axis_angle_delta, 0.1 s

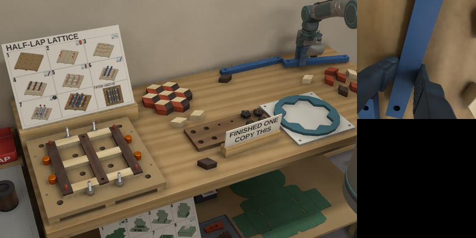R 765 -159 23, 0 0 -100, -98 21 0, 29. Base. Camera -663 1147 1077, 72 -34 -60, -41 -91 2

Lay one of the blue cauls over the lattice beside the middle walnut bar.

position: -0.1 0.2 3.8; rotation: 0.12 0.14 0.98 0.5; gripper: 0.0
base: 0.0 0.0 0.0
